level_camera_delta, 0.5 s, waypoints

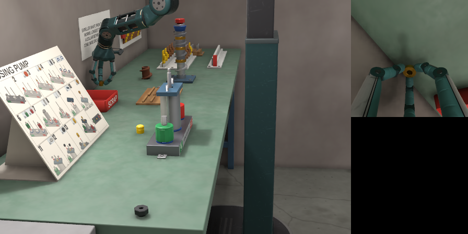R -327 431 1965, -17 99 3, 27 7 -96, 24, tips 0 -20 152, 18 10 152, -17 10 152. Base. Camera 477, -1 29 96, 100 3 0

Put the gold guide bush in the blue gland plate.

R532453430490563512486t500511496i486492493m514491493 B500500500
